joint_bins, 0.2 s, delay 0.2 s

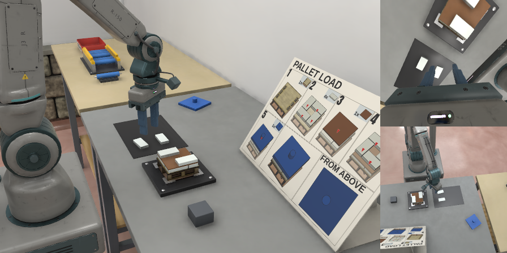R joints -3 1 15 134 0 45 70, 361 96 90, -1 0 -100, -79 -62 1, 44. Torso joints 455. Base. Camera 88 -769 552, 37 81 -46, 91 -42 0

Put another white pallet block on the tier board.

118 136 133 128 124 121 174 102 128 128 128 128
